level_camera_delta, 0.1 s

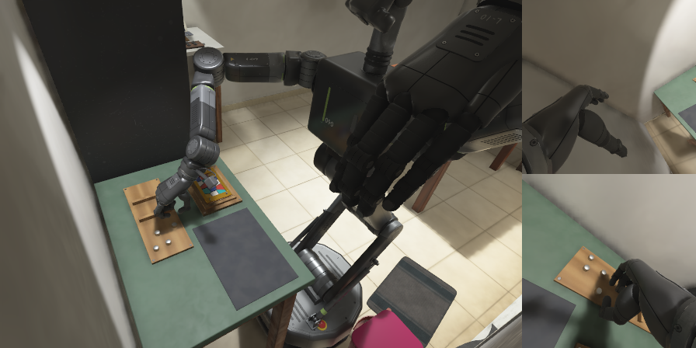R -215 712 625, -2 100 -1, -86 -2 -50, 12, tips 17 27 106, 17 65 108, 6 43 74, -10 41 66, -21 39 59. L 133 179 229, 0 100 0, 85 0 52, 96, tips 15 12 123, 21 -106 124, 4 -106 125, -13 -107 122, -28 -104 102. Base. Camera 756, 4 65 76, 100 -6 0

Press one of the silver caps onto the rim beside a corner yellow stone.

R496516493500500501500t500499500i500499500m501500500r500500499l500500500 L500500500 B500500500
